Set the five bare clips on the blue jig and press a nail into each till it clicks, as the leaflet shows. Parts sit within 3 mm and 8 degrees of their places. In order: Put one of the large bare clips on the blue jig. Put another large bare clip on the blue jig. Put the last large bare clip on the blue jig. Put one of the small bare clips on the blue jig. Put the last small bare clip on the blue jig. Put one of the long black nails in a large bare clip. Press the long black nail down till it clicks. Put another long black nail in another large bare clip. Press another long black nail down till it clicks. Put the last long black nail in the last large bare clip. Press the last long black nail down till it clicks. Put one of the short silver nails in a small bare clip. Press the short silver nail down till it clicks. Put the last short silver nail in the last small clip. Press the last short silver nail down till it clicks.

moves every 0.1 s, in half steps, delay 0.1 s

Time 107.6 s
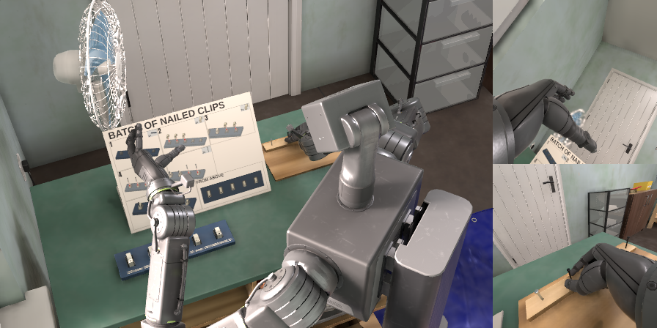C546 R515877641438569536550500586001t513529604i514549606m505537563r492534555l482533550e588806580 L442754516524505597589538475081t513510603i518411604m503411605r489410602l476412586e448817417

Rt500504500i501495499
Rt500504500
Rt500501499
Rt500501499i500499499m500500499
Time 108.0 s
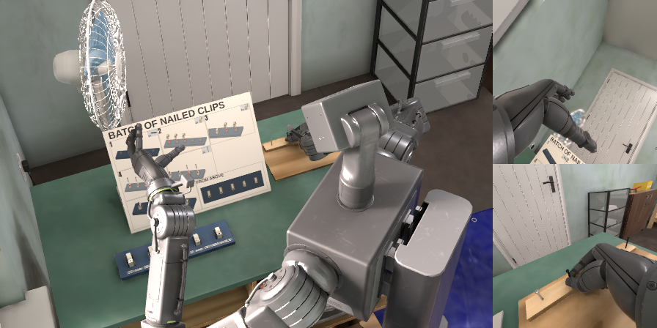C546 R515877641438569536550500586000t513532605i514545606m505537563r492534555l482533550e588806580 L442754516524505597589538475081t513510603i518411604m503411605r489410602l476412586e448817417

Rr500500499l500500499
Ri500499500
Rm500500499
hold
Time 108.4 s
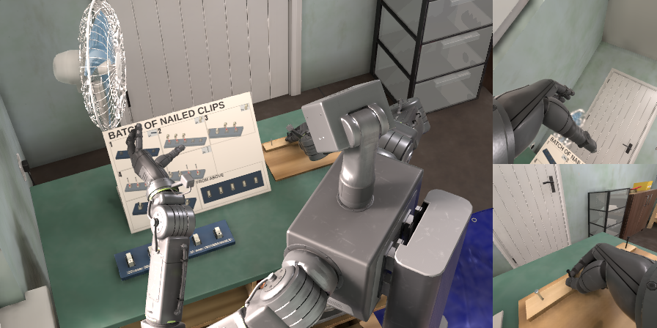C546 R515877641438569536550500586000t513532604i514545605m505537562r492534554l482533549e588806580 L442754516524505597589538475081t513510603i518411604m503411605r489410602l476412586e448817417

Rt501501500
hold
R499492498
R501484497
